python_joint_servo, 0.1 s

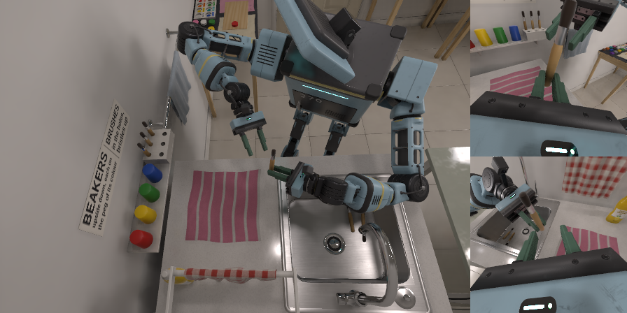R joints -24 119 59 135 66 -27 41, 469 -125 1179, 62 65 -44, 76 -62 17, 45. L joints 84 26 -53 99 109 -50 -52, 497 -55 1130, -2 -97 -23, -97 7 -23, 15. Torso joints 445. Base. Camera 837 79 1975, -35 -29 -89, -46 88 -11
right.servo_j([-0.412, 2.081, 1.034, 2.358, 1.150, -0.480, 0.709])
right.gripper.move(0.045)
left.servo_j([1.473, 0.455, -0.919, 1.727, 1.908, -0.869, -0.910])
left.gripper.move(0.015)
torso.move(0.445)
base.move(0.000, 0.000, 0.000)

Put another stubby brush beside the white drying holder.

right.servo_j([-0.406, 2.117, 1.014, 2.336, 1.223, -0.409, 0.611])
left.servo_j([1.467, 0.443, -0.913, 1.720, 1.910, -0.859, -0.922])
left.gripper.move(0.010)
